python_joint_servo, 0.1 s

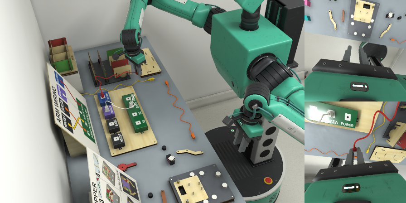R joints 109 45 -105 112 -73 89 -135, 505 -200 156, -11 -4 -99, 34 -94 0, 11. L joints 142 98 -106 131 105 -114 37, 337 462 260, 14 -1 -99, -1 -100 1, 25. Torso joints 525. Base. Camera 802 1089 1143, -20 -72 -67, -95 32 -6
right.servo_j([1.910, 0.781, -1.836, 1.959, -1.275, 1.547, -2.359])
right.gripper.move(0.011)
left.servo_j([2.482, 1.714, -1.850, 2.290, 1.833, -1.994, 0.640])
left.gripper.move(0.025)
torso.move(0.525)
base.move(0.000, 0.000, 0.000)

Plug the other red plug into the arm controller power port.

right.servo_j([1.897, 0.802, -1.804, 1.997, -1.431, 1.412, -2.373])
right.gripper.move(0.000)
